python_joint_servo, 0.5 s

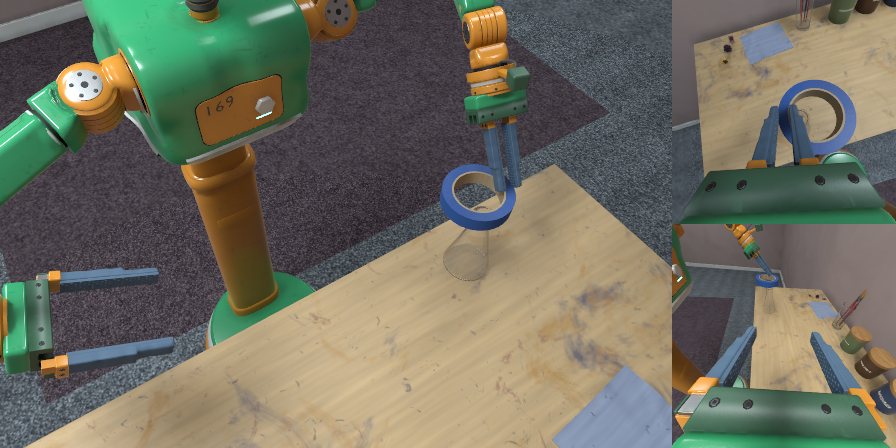R joints 65 72 -44 71 -37 93 -73, 381 -222 316, 17 91 -37, 98 -17 3, 80. L joints 36 111 -43 125 -88 34 13, 391 312 212, 66 -14 -74, -22 -97 -1, 15. Torso joints 854. Camera 704 -189 840, -49 30 -81, 52 85 0
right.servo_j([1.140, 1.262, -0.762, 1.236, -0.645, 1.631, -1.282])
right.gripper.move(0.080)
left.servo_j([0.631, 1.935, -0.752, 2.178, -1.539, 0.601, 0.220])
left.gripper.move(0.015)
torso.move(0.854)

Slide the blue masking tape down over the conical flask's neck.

right.servo_j([1.140, 1.264, -0.762, 1.238, -0.644, 1.630, -1.282])
left.servo_j([0.648, 1.939, -0.839, 2.081, -1.433, 0.554, 0.052])
left.gripper.move(0.000)
